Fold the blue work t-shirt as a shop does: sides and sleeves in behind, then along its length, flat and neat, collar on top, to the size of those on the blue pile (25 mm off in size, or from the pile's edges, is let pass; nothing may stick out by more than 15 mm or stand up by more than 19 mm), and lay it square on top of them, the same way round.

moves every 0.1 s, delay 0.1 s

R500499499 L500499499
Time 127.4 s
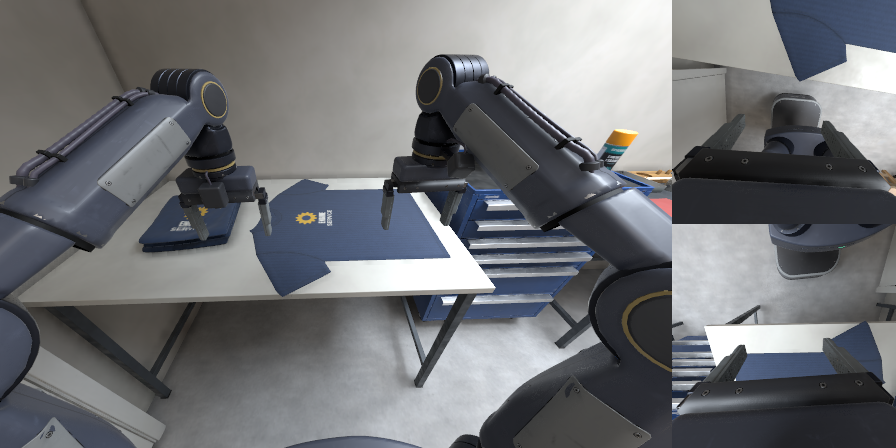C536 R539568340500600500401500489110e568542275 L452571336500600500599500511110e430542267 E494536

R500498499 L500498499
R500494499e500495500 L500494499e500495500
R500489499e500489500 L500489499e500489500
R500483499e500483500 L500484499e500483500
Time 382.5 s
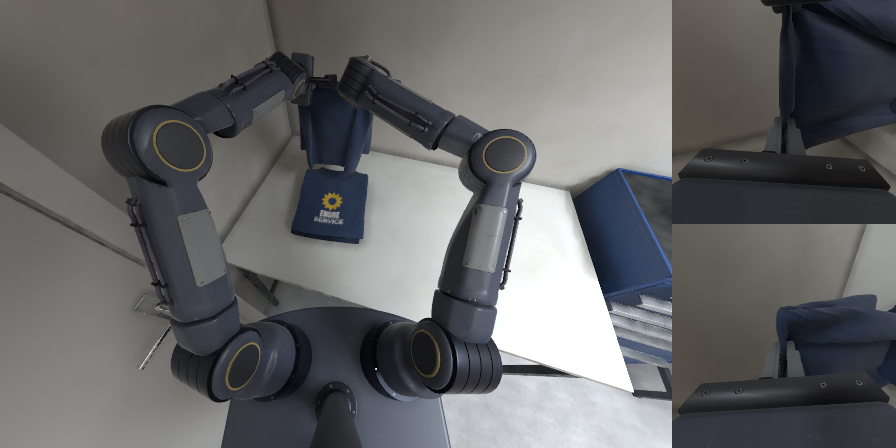C557 R517588430510544589504589455007e569570324 L482588434516545588488589457006e444551308 E500557

R506502524506500498500 L505501524507500500500
R505501522506500498500 L505501523507500500500
R504501521506500498500 L505501522507501501500
R504501519506500498500 L504502521506501501500
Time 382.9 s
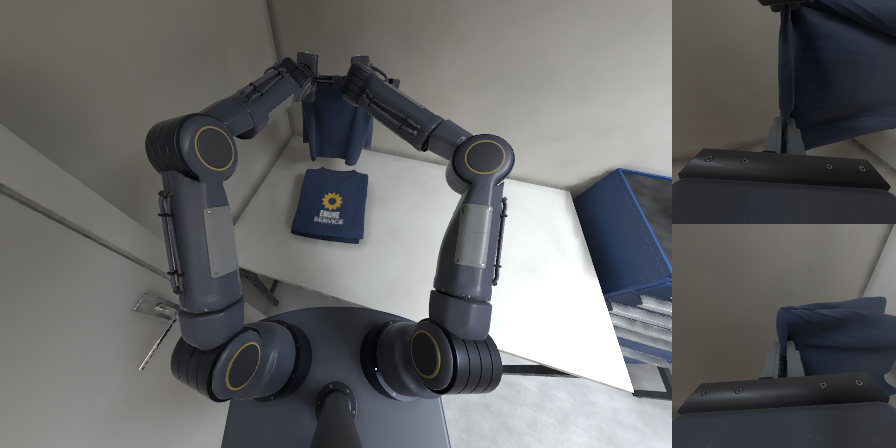C557 R520589440511536593506593463007e566576327 L485589444516537592487593465006e448558316 E500557

R503501519505499498500 L503502519505501500500
R503501517505500498500 L503501517505501500500
R503501515504500499500 L502501516505500500500
R502501513504500499500 L503501514505500500500
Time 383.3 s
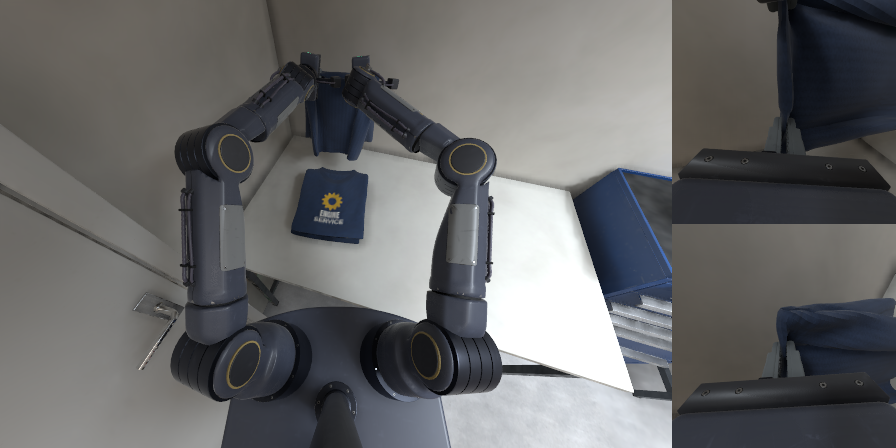C557 R521590449512530595508595469007e562580330 L486590453518530594486595472006e451566322 E500557

R503501512504500499500 L503500512504500500500
R502501510503500499500 L502500510503501501500
R502500508503500499500 L501500508503501501500
L500500504502500500500
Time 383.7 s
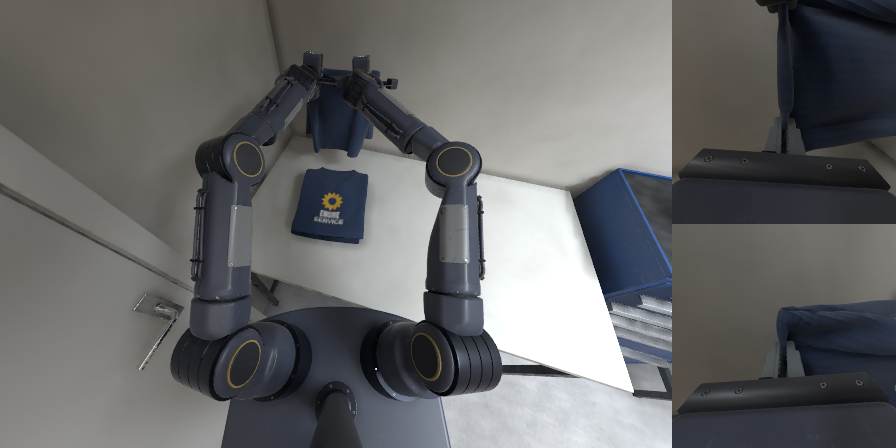C557 R522591454512525596510596473007e558583332 L487591459518526595485596476006e453573327 E500557

hold
R500498498
hold
hold
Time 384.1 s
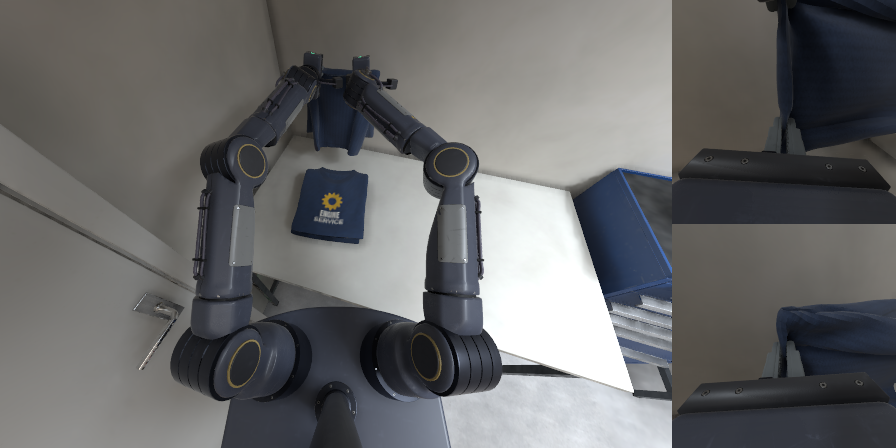C557 R522591455512524596510596475007e557584332 L487591460518525595485596478006e454575328 E500557

hold
hold
L500499497
hold
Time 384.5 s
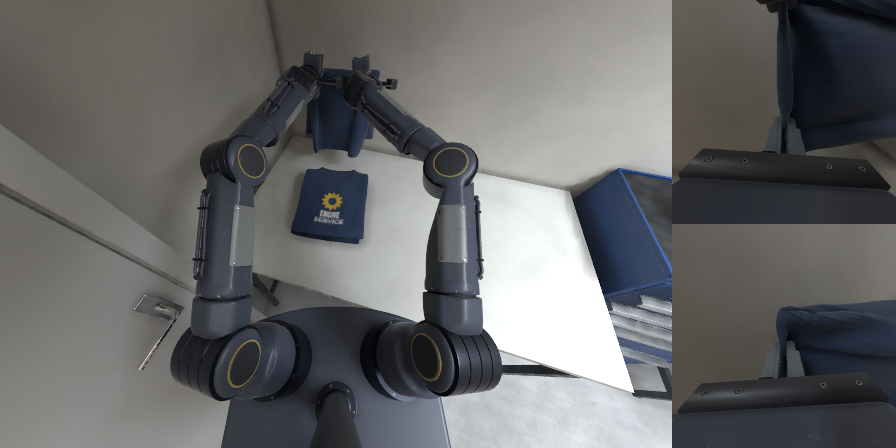C557 R522591455512524596510596475007e557584332 L487591460518525595485596478006e454575328 E500557

hold
L499499497
hold
hold
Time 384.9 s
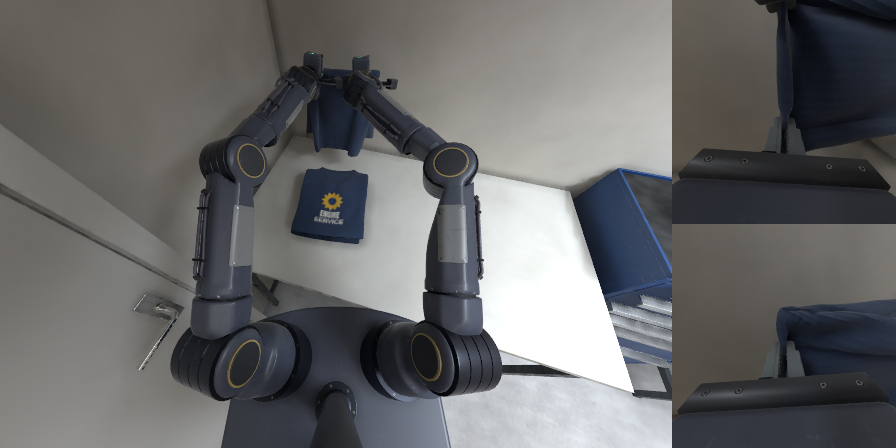C557 R522591455512524596510596475007e557584332 L487591459518525595485596478006e453575328 E500557

hold
hold
hold
hold
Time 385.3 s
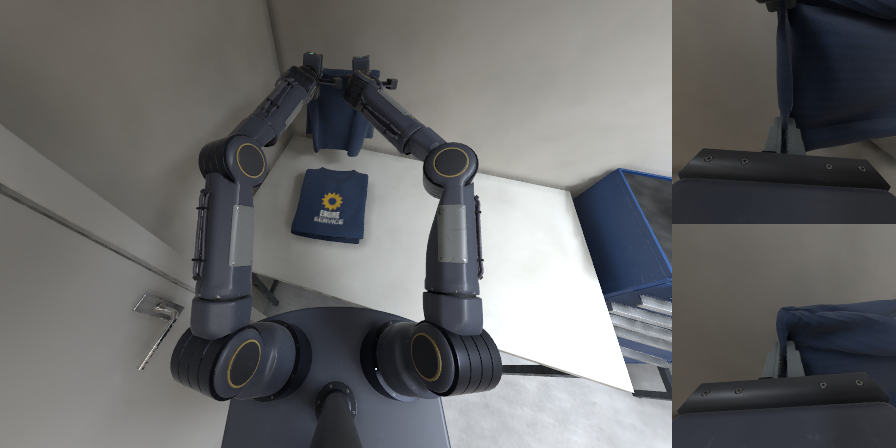C557 R522591455512524596510596475007e557584332 L487591459518525595485596478006e453575328 E500557

hold
hold
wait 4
R500499498500500499500
R500500498 L501500498501500501500
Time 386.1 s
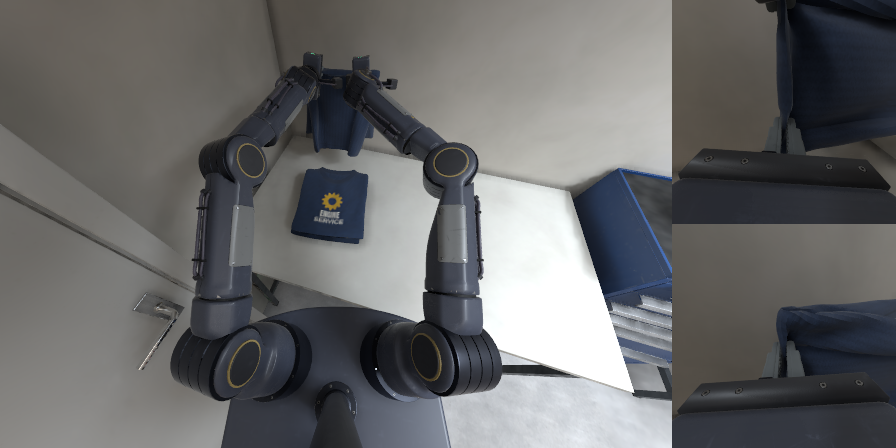C557 R522591455512524596510596475007e557584332 L487591459518525595485596478006e453575328 E500557

R501501498501500498500
R501501498501500498500e499506504 L501501497501500502500
R501501499501500498500 L500502497501500502500
R501502498500501497500 L500502498501500502500
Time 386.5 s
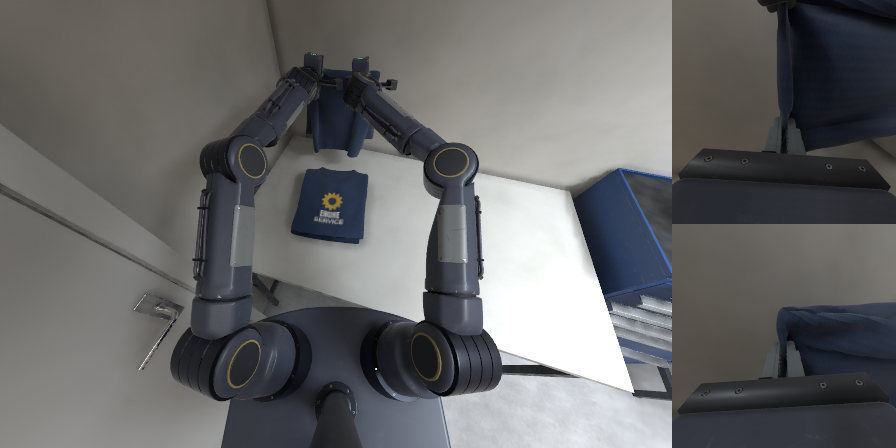C557 R522592455513523596512596475007e558584332 L487592459517524595484596478006e454575328 E500557

R501503498501501497500 L500502498502499502500
R500502498501500497500 L500502498502499502500
R501502498501500497500 L501502497502500503500
R502502498501500497500 L501502498
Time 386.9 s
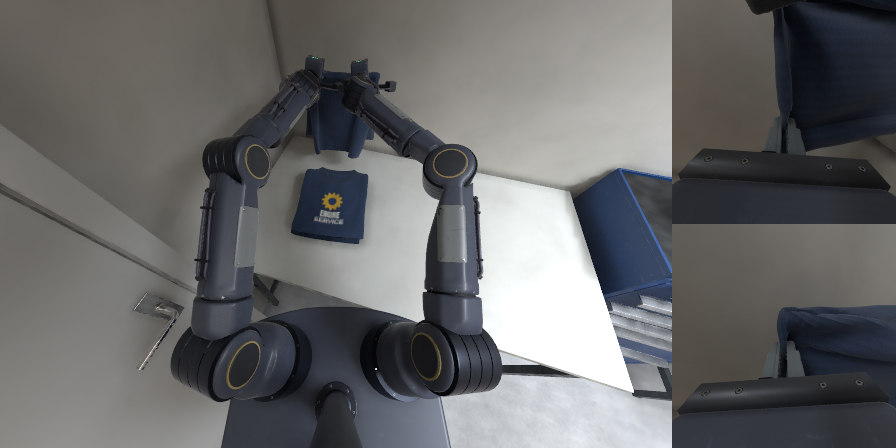C557 R522593455514522596516596476007e558585333 L487593459516523596481596480006e456574327 E500557

R501502498500500497500 L501502498501500502500
R501501499500500498500 L500502498501499502500
R500500498501501498500 L500501497
R500501498 L500500497501500501500
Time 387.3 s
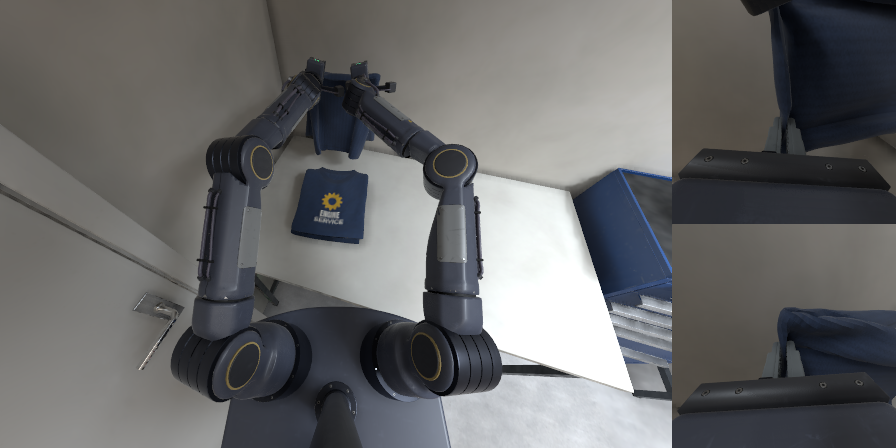C557 R523594455515521597520595476007e558585332 L488594459515522596478596481006e458574327 E500557

hold
hold
L500499498
hold
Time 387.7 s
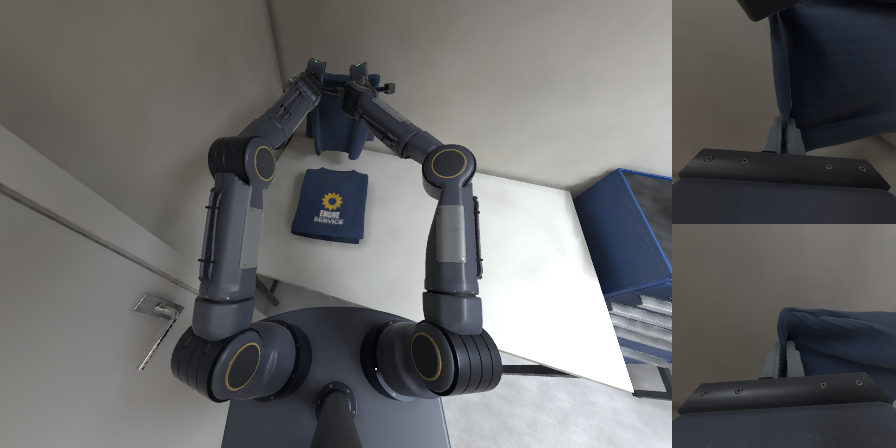C557 R523595455516520597520595477007e557585333 L488595459515522596477596482006e459573327 E500557

hold
hold
hold
hold
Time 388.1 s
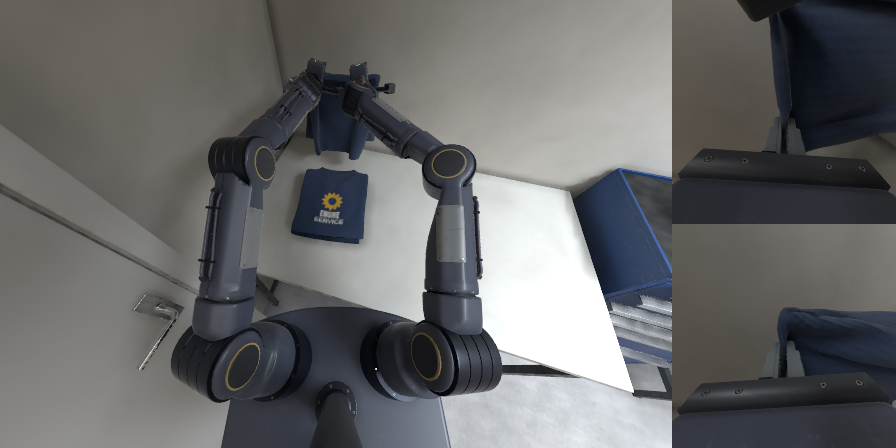C557 R523595455516520597520595476007e557585333 L488595459515522596477596482006e459574327 E500557

hold
hold
hold
hold
hold
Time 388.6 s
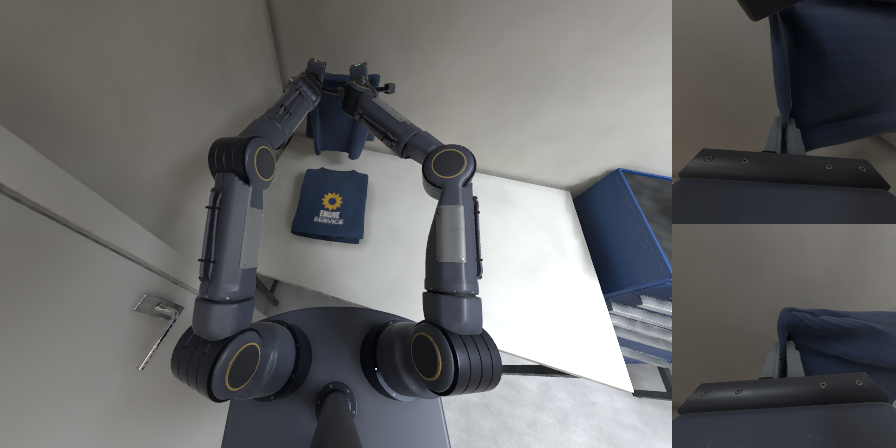C557 R523595455516520597520595477007e557585333 L488595459515522596477596482006e459574327 E500557

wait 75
R500498496499498500500 L499499495499501500500
R500498493498497500500 L499499493498503501500
R500496491497496500500 L498498490497504501500
R498496490496495500500 L499497489496505501500
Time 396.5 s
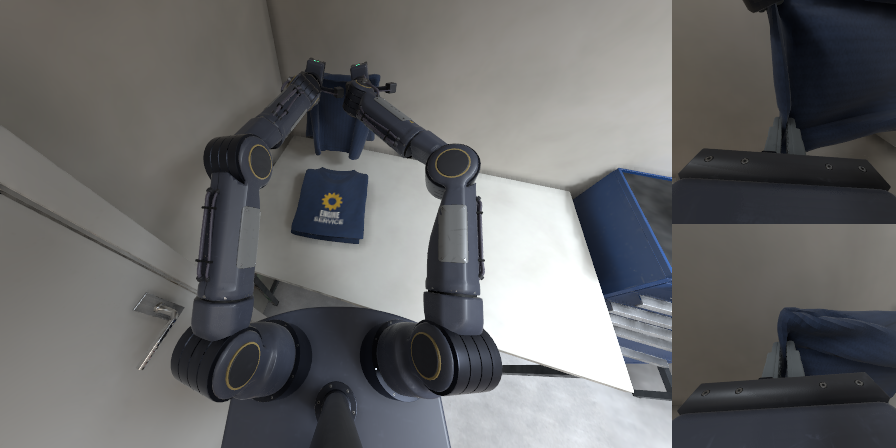C557 R523595454514522597521595476007e559584332 L487595458517524596477595481006e456573326 E500557

R499496488495494501500 L499495487495507501500
R499496486494493501500 L499496486494508501500
R498495485493492501500 L498495485494508501500
R498494485493492501500 L498495484493509501500
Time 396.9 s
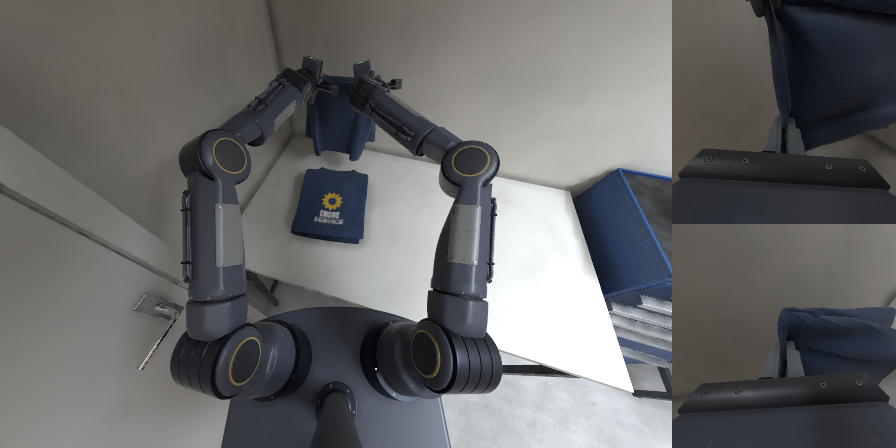C557 R522594450506529596522593471007e565581330 L487593454525531592473593476006e446572326 E500557

R498495484493492501500 L498495483493509501500
R498496484493491501500 L498495483493509501500
R498495484493491501500e514500496 L499496483493509501500
R499495484493492501500e512502497 L498495484493509501500
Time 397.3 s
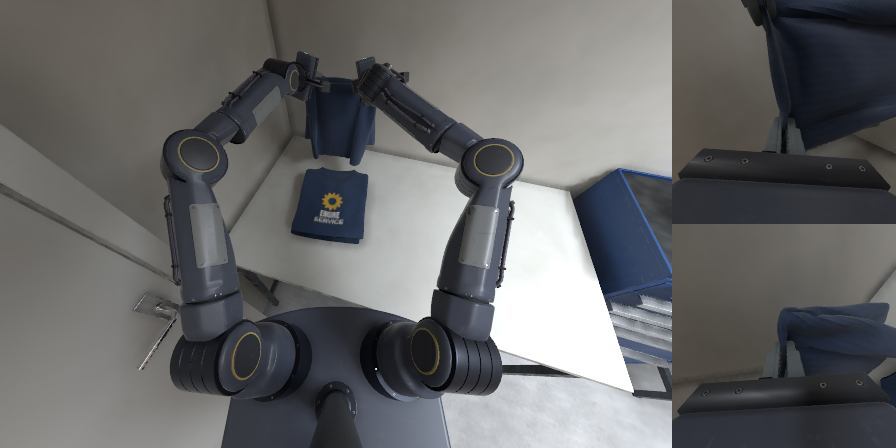C557 R521592444494539592525590464007e572577327 L486592448535540585469590470006e436572325 E500557

R499495485493492501500 L498495485494509501500
R499496486494492501500 L498495486494509501500
R500496488495493501500 L498496487494507501500
R499497489495494500500 L499497489495506501500
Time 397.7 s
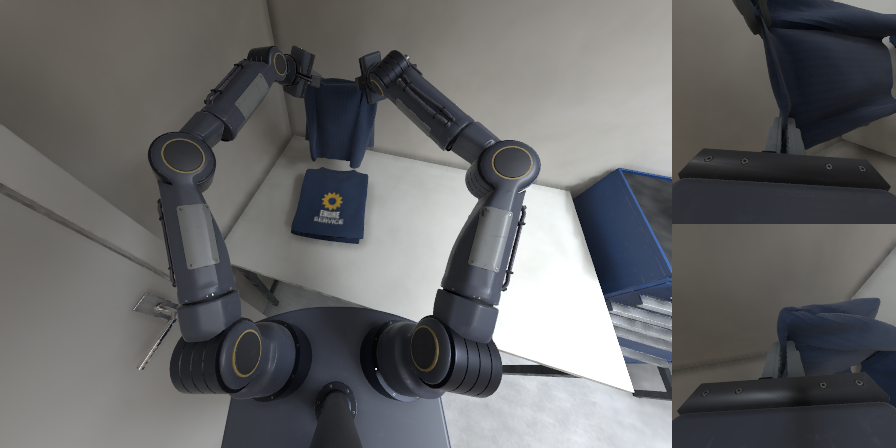C557 R521590438483547587528587459007e577577325 L486590442545548576463587466006e432573325 E500557

R499497491496496500500 L499497491496505501500
R499497492497497500500 L499498492497504500500
R500498494498498500500 L499498494
hold
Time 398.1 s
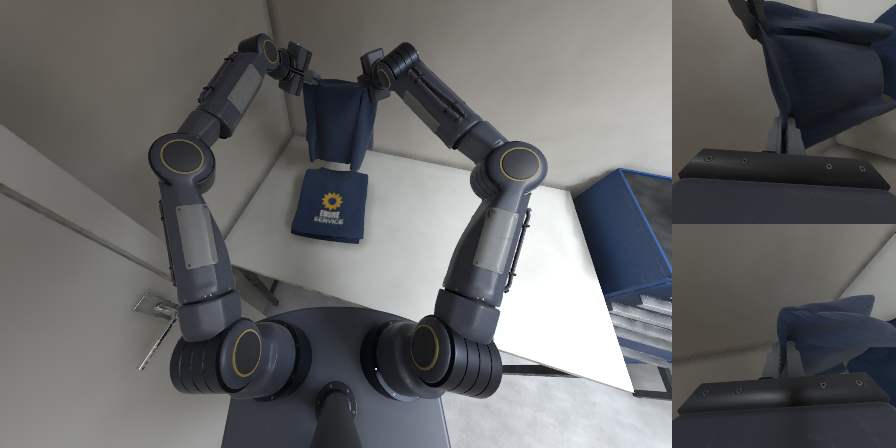C557 R520589435477552582531584456007e579577324 L485589439550553569460584464006e432574325 E500557

hold
hold
hold
hold
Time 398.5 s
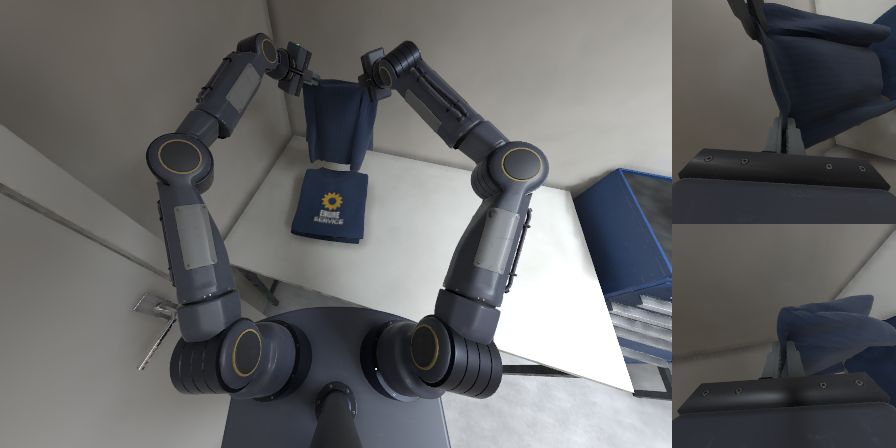C557 R520589434476553582531584455007e579577324 L485589439550553568460584464006e432574325 E500557

hold
hold
hold
hold
hold
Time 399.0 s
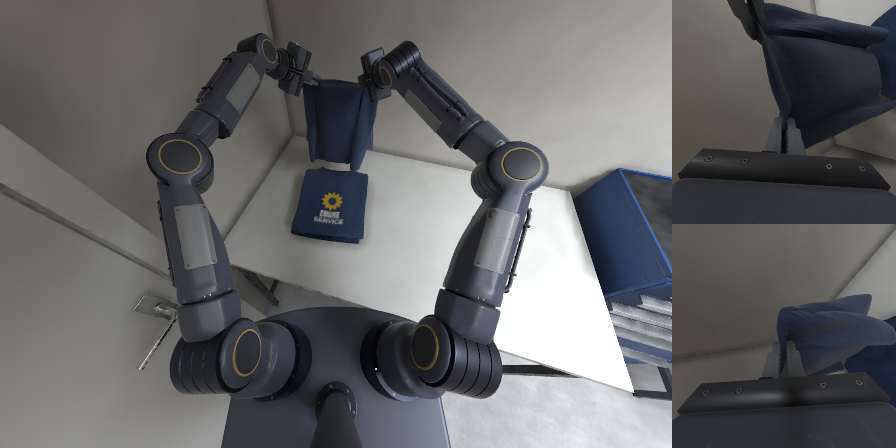C557 R520589434476553582531584455007e579577324 L485589439550553568460584464006e432574325 E500557

hold
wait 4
R500499499501500498500 L500499498501500502500
R500499499502499496500 L500499498502501504500
R500499498503499494500 L500499498504501505500
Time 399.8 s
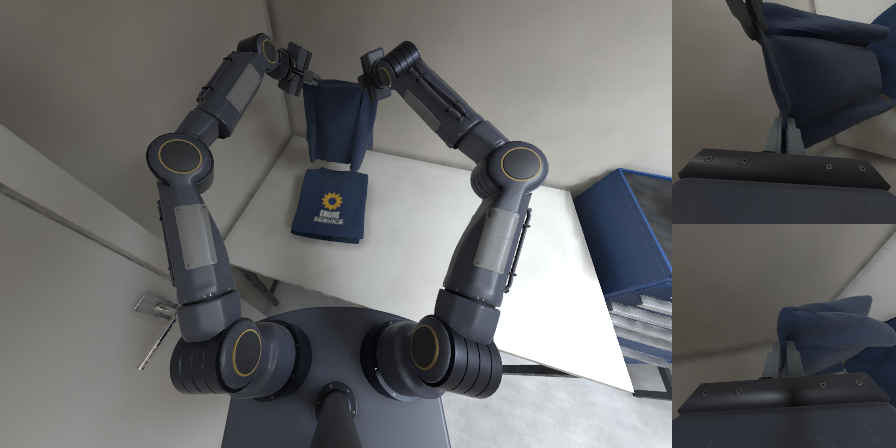C557 R520589434477552582533583456007e579577324 L485589439549554569459584464006e432574325 E500557

R501499498503499493500 L499499499505501506500
R500498498504498491500 L499499498505501507500
R500499499504498490500 L500499498505501507500
R501499499504498490500 L500499498506501507500
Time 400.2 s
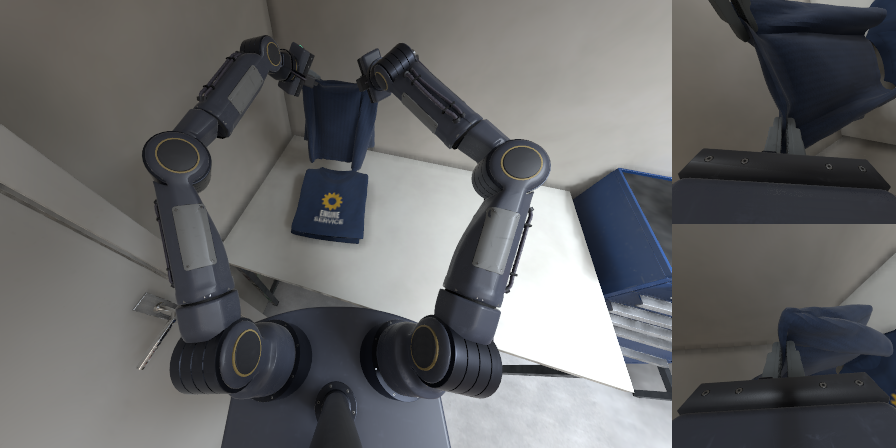C557 R520589434480551584543581461007e578575323 L485589439546553571451582470006e431572324 E500557

R501499498505498489500 L500499498506501508500
R500499498505498490500 L499498498505501508500
R500499498504498492500 L500498498505501506500
R500499499503499493500 L499499499504500505500
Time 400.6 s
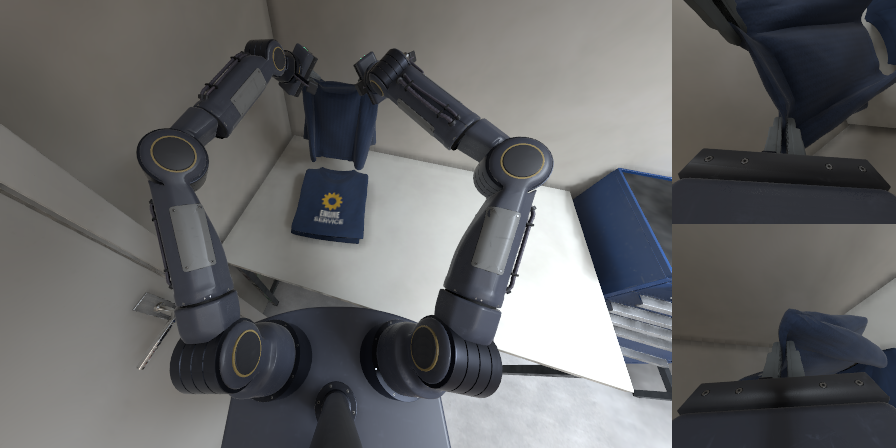C557 R520589434485548587555577467008e577574323 L485589439541552575442578477006e431570323 E500557

R500499499502499494500 L499500499503500504500
hold
L499499498501500501500
R501499498
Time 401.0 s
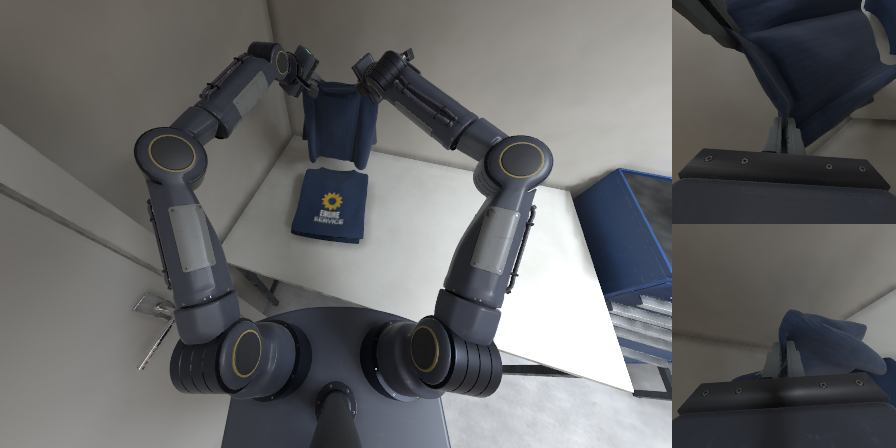C557 R520589435487547587561573470008e577573322 L485589439539551576438576480006e431569322 E500557

hold
hold
hold
hold
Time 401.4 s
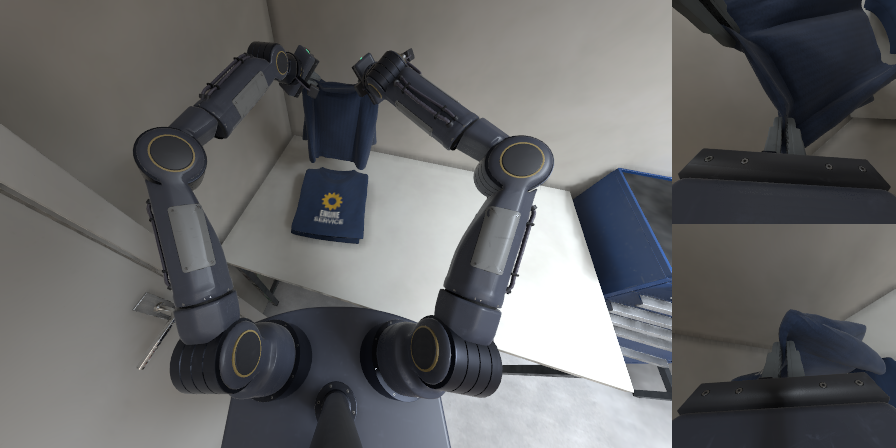C557 R520589434487547587561574470008e577573322 L485589439539551576438576480006e431568322 E500557

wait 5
R500498498 L500499499502500501500
R500497498500500499500 L500499499503501502500
R501496498500500498500 L499499498504501504500
R501495499500500497500 L499498498505501504500
R501494499499500497500 L500498498507502505500
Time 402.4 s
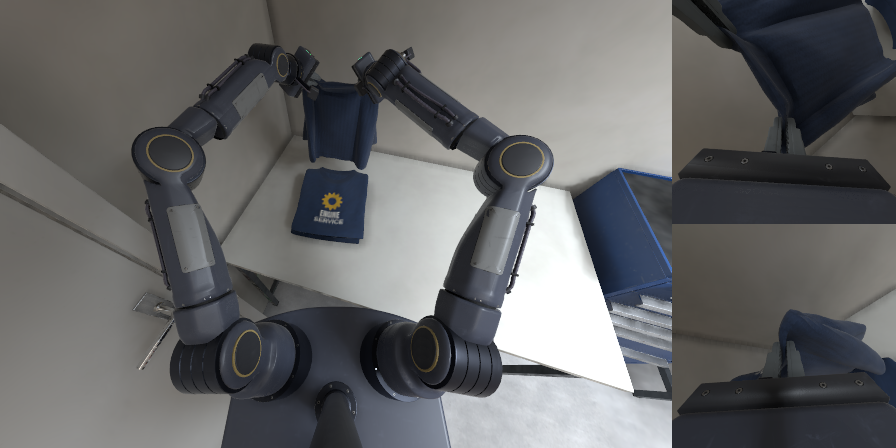C557 R520589434487547587561573469008e577572322 L485589439538550578436575483006e431568321 E500557

R500494498499500497500e495503504 L500499498507502506500
R500494498499500497500 L499499499507502506500
R500494499500500497500 L500498499508501506500
R501493499500501497500 L499499498507501505500
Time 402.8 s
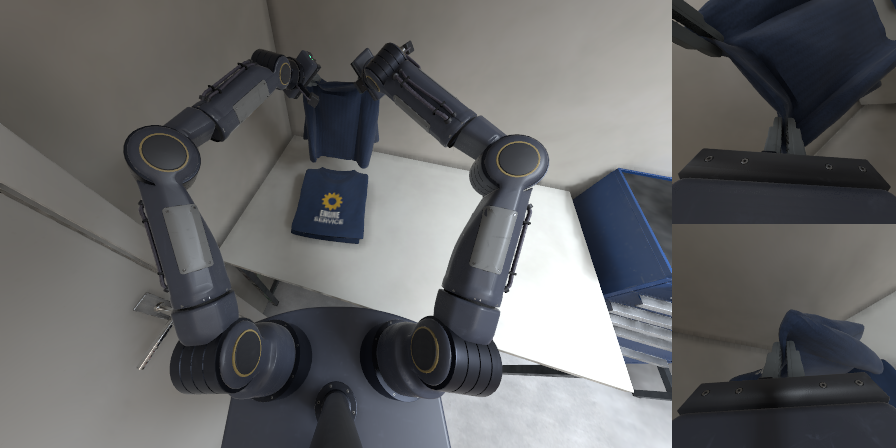C557 R520587434489549586564570468008e575573323 L485589439537545581430571492006e430566320 E500557

R501494498 L500499498506502504500
R501495498499500498500 L499499499505501504500
R501496499 L499499499504501503500
R501497499500500499500
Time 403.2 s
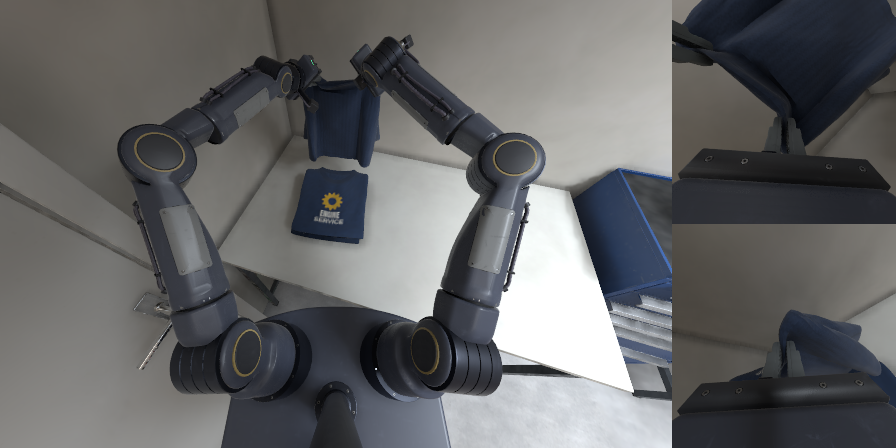C557 R520585434491550586566567468008e573572323 L485589439536540584426567499007e429565319 E500557

L499499498501500501500
hold
hold
hold
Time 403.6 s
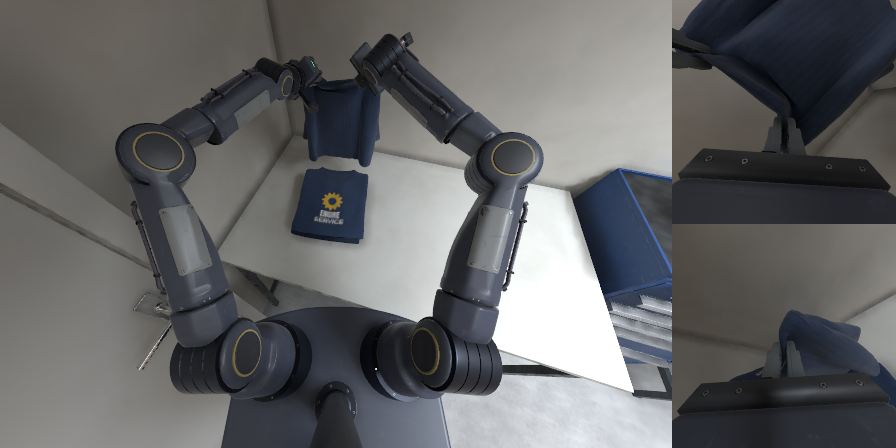C557 R520585435492550586567567467008e573572323 L485589439536539585425566501007e429564318 E500557

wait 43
R501499501 L499500502
R501500504 L499501505500500500500
R501502508501500500500 L499502508
R501502509 L499502509500500499500
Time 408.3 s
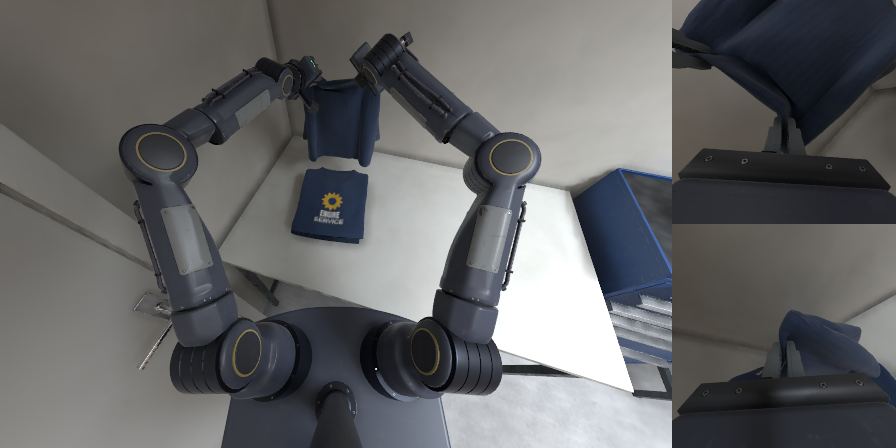C557 R520585436492550586567567467008e572572324 L485589440536539585425566501007e429566319 E500557

R501503510 L500503510
R501503510501499500500 L499504510500500499500
R501504511 L500505511500501499500
R502506511501500501500 L500506511500501499500
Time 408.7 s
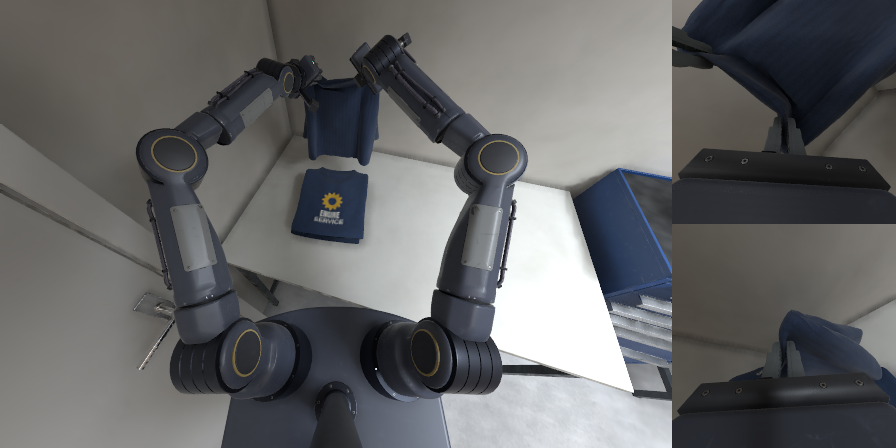C557 R520587440491550586567567468008e569575326 L486591444537538585426567501007e431570323 E500557

R501507509502500501500 L499507510500501499500
R501508508 L499508508
R502509506501499500500 L499510506500500499500
R502512504501499501500 L500512505500500499500
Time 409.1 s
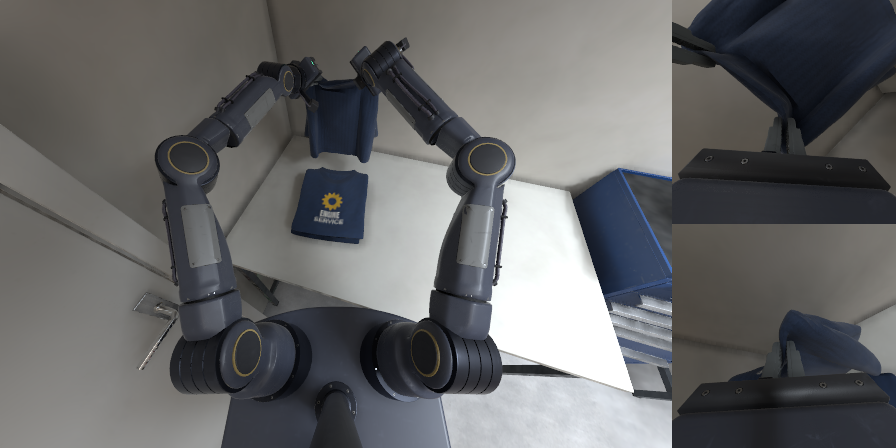C557 R521590445490548587566568470008e567578328 L486594449539538584427569503007e432576327 E500557

R502515503 L499515504500501499500
R501517502501500501500 L499517502500501499500
R501518501501500501500e505512504 L499519501
R501519500501500501500 L499519500499500499500
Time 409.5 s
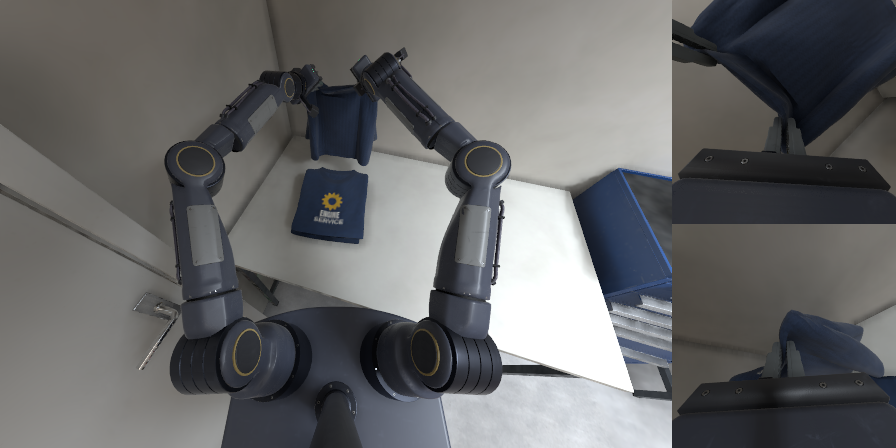C557 R521596447488548587566569471008e568581329 L486599451540537584428570503007e432581329 E500557

R501518499501499501500 L499517499499500499500
R501516496501500501500 L499516496498500499500
R501515490500500502500 L498515491498500498500
R501513486500500502500 L498512487498500498500
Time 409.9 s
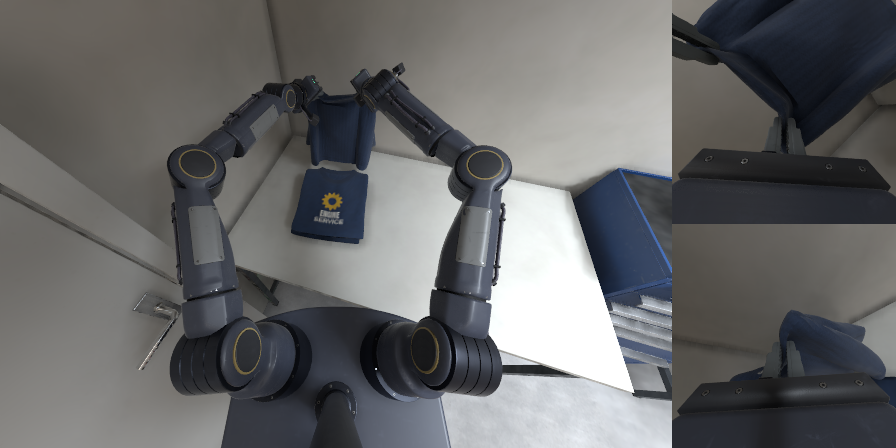C557 R521604447487547588565571472008e571584330 L486607451541538583429571502007e431583329 E500557

R500512484500500502500 L498511484498500498500
R500511484500500502500 L498510484498500498500
R500510484499500503500 L497509484497500498500
R500509485499500503500e511502497 L498508485495500497500
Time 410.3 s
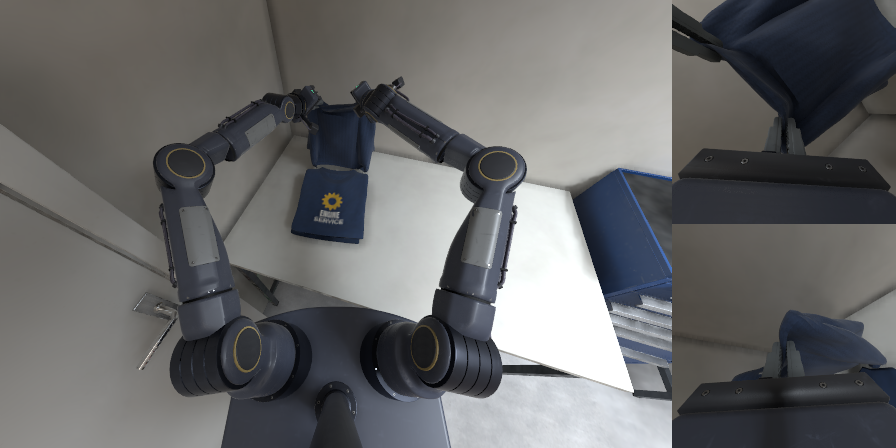C557 R521609441486546588563573472008e577582327 L486612446542539582432573500007e427580327 E500557

R499508486499501504500e509503498 L498507486495500497500
R500508487498501504500 L498506487495500497500
R499506487498500503500 L498505487496500497500
R500505488499500503500 L498503488497500497500
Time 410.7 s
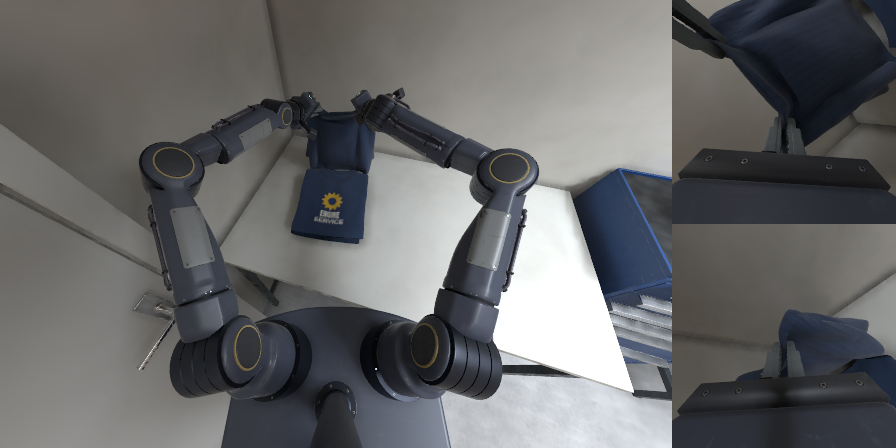C557 R520613436484547587559575470008e581582326 L485616441544543579435576496006e423578325 E500557

R500504489499501503500 L498503489497500498500
R499504490499501503500 L499503490497500498500
R499503491499500502500 L499502491497500498500
R500502492 L499501493
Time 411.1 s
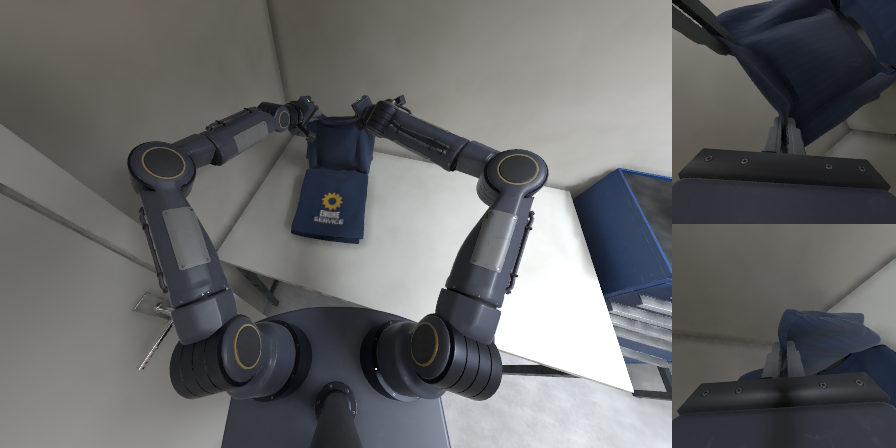C557 R520615432483548586555577468008e584582324 L485617437546544577437578492006e421577323 E500557

R500500495499500501500 L499500495
L499500497499500500500
hold
hold
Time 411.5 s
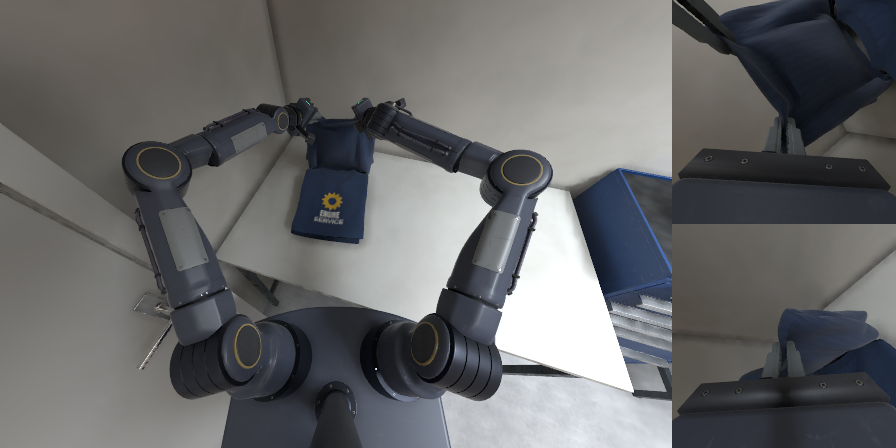C557 R520616431482549585554577467008e584581324 L484618435546545576438578491006e420576322 E500557

R501499498
hold
hold
hold
hold
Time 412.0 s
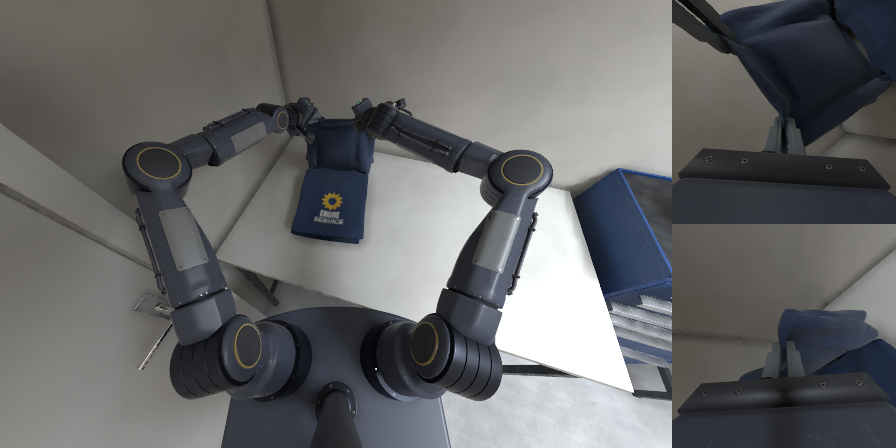C557 R520616431482549585554577467008e585581324 L484618435546546576438578490006e420576322 E500557

hold
hold
R500500494 L499499494
R499501490500500502500 L498500489499499499500
R499501486500501503500 L498501485
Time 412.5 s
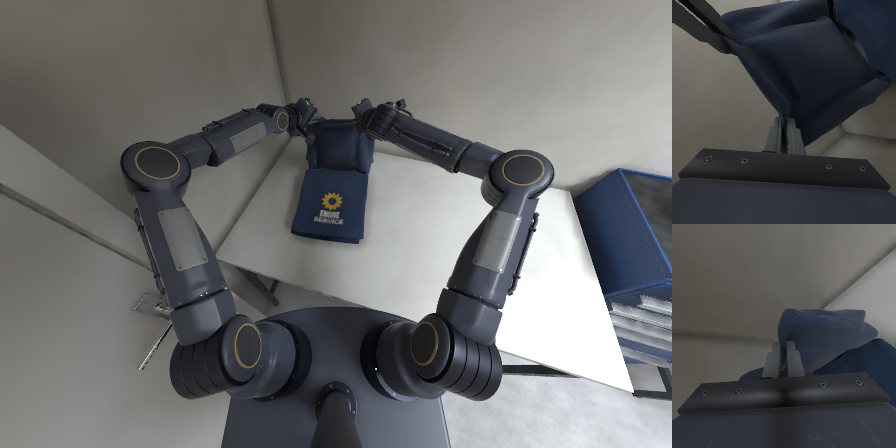C557 R520616430482549585554577467008e585581323 L484618434546546576438578490006e420576322 E500557

R499501484499501503500e507501497 L498501483499499499500
R498503482499501503500 L497502482498500498500
R498504482499501504500 L497502482497499498500
R498504483498501505500 L497502483496498497500
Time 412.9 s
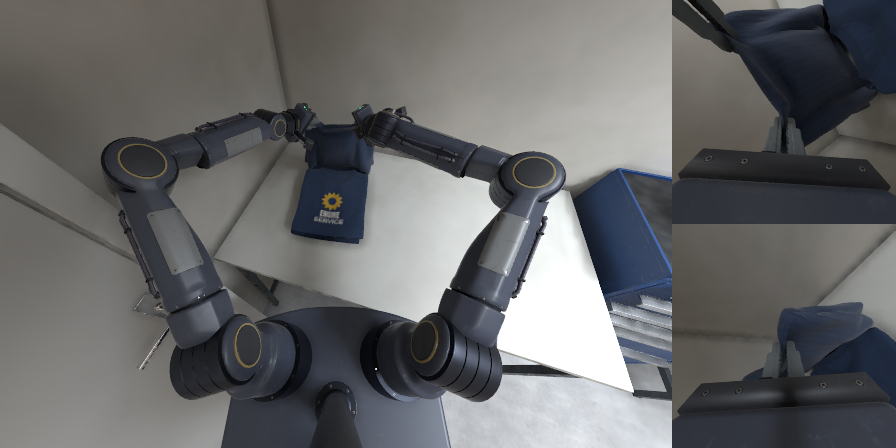C557 R519618423480549585550580466007e588580322 L483619428547547575441580488006e418571318 E500557

R499503484497502506500 L499502484495498496500
R499503485497502507500 L498503485494498495500
R497503483497502508500 L496501483494497494500
R495502483497502508500 L492499484495496493500
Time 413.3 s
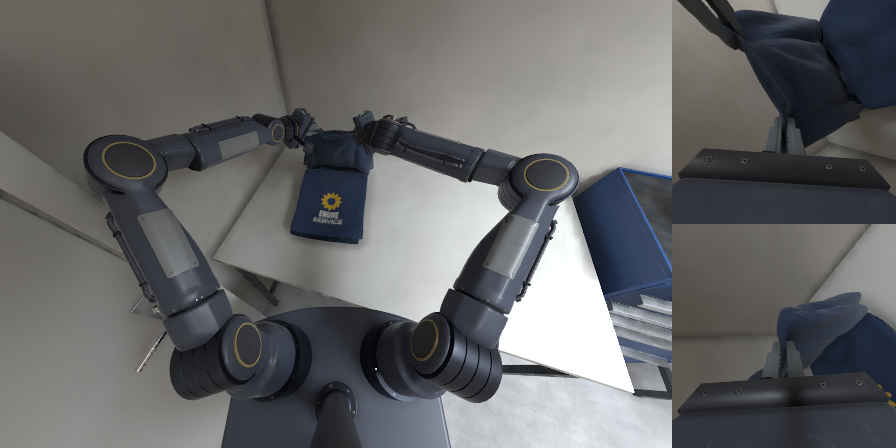C557 R518620417478550583541582461007e590580318 L483621421548550572446582479006e415567313 E500557

R494501483497503508500 L490498484495496493500
R497495498502499497500 L497497494500500500500 B500500500
R498494503503498494500 L495497495
hold
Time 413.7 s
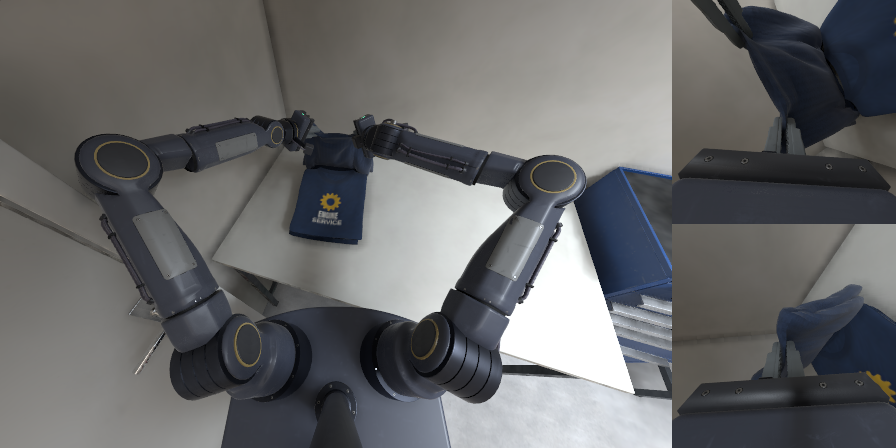C558 R517620414477550583538583460007e592579316 L484622418548550572448582477006e414566311 E500557

R499500497500500500495
hold
R498498497 L499498498500500500500
L502498501
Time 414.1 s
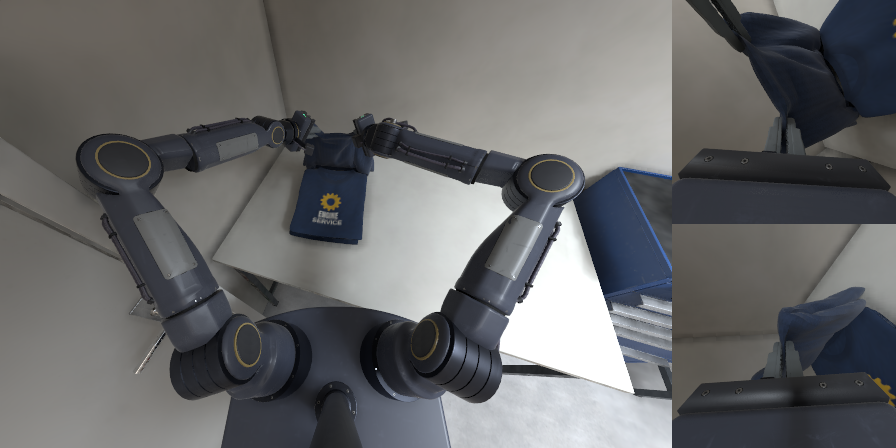C558 R517620414477550583539583460005e591579316 L484622418548551571448582477006e415566311 E500557

L503499504
L503500505
hold
hold
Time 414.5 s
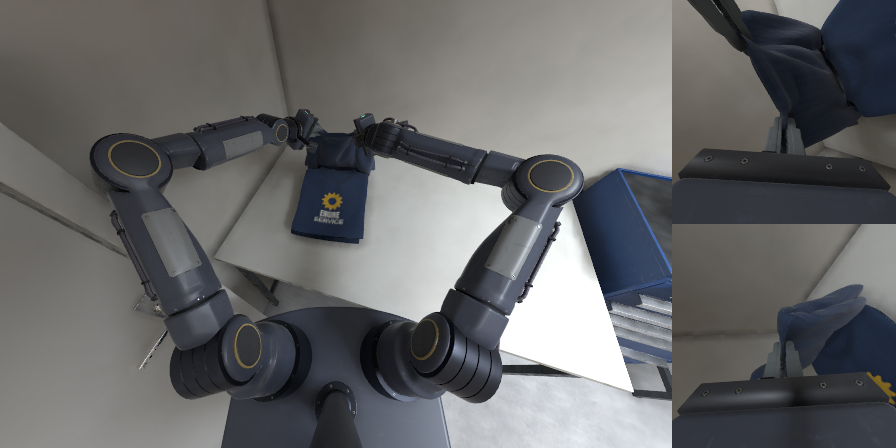C557 R518620416477550583539583461005e593579319 L487621422548550571448582477006e418567316 E500557

hold
hold
B500500500
hold
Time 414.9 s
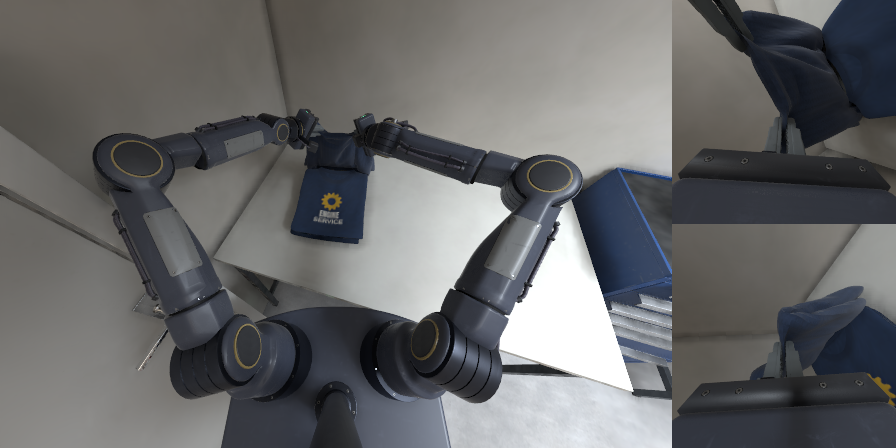C557 R518620416477550583539583460005e592580319 L487622422548551571448582477006e418568316 E500557

hold
L500499499
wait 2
R500499499500501501500 L500499498500499499500
R500499499499503502500 L499499498499497499500
